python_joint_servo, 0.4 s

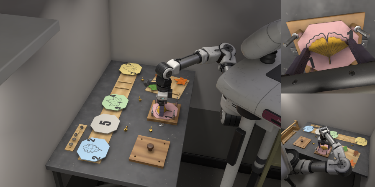R joints 50 106 -77 131 110 -90 41, 568 108 35, 0 -1 -100, 67 -74 1, 87. Torso joints 517. Base. Camera -222 960 987, 60 -53 -60, -66 -75 1
arm.servo_j([0.876, 1.847, -1.347, 2.286, 1.918, -1.562, 0.707])
arm.gripper.move(0.087)
torso.move(0.517)
base.move(0.000, 0.000, 0.000)

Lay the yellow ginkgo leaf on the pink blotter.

arm.servo_j([0.878, 1.852, -1.334, 2.281, 1.931, -1.570, 0.705])
arm.gripper.move(0.095)
